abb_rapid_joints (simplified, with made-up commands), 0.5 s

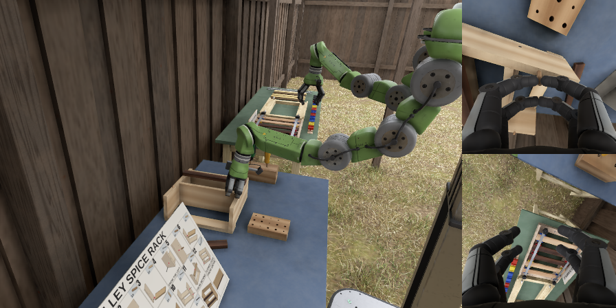R joints 27 27 54 36 120 149 56, 576 -448 344, 6 -1 -100, 80 59 4, 60, tips 19 -38 146, 18 38 147, -18 38 146, -18 -38 147. L joints 0 19 28 48 22 -103 -25, 631 242 128, 15 18 -97, -55 83 7, 2, tips 19 10 130, 18 -9 130, -18 -7 130, -18 6 130. Torso joints 829. Base. Camera 130 1119 790, 45 -78 -43, -86 -51 3
T_ROB_R: MoveAbsJ [27.2,27.2,53.6,35.6,120.2,148.6,56.0], v10, fine, tool0;
T_ROB_R: g_MoveTo 60.1;
T_ROB_R: Set_thumb [18.7,-37.8,146.2];
T_ROB_R: Set_index [18.4,38.3,146.7];
T_ROB_R: Set_middle [-18.4,38.2,146.3];
T_ROB_R: Set_ring [-18.4,-38.3,146.6];
T_ROB_L: MoveAbsJ [0.0,19.1,27.5,47.6,21.7,-102.8,-24.8], v10, fine, tool0;
T_ROB_L: g_MoveTo 2.3;
T_ROB_L: Set_thumb [18.7,9.5,130.4];
T_ROB_L: Set_index [18.4,-8.8,130.5];
T_ROB_L: Set_middle [-18.4,-6.6,129.7];
T_ROB_L: Set_ring [-18.4,6.0,129.7];
Set_torso [829.0];
Set_base [0.0,0.0,0.0];

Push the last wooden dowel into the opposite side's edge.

T_ROB_R: g_MoveTo 59.9;
T_ROB_R: Set_thumb [18.6,-37.8,146.3];
T_ROB_R: Set_index [18.4,38.2,146.8];
T_ROB_R: Set_middle [-18.4,37.9,146.3];
T_ROB_R: Set_ring [-18.4,-38.5,146.7];
T_ROB_L: MoveAbsJ [0.1,18.9,27.7,47.9,21.7,-102.9,-24.8], v10, fine, tool0;
T_ROB_L: g_MoveTo 10.5;
T_ROB_L: Set_thumb [18.7,14.8,130.5];
T_ROB_L: Set_index [18.4,-14.1,130.5];
T_ROB_L: Set_middle [-18.4,-12.8,129.9];
T_ROB_L: Set_ring [-18.4,12.2,130.1];
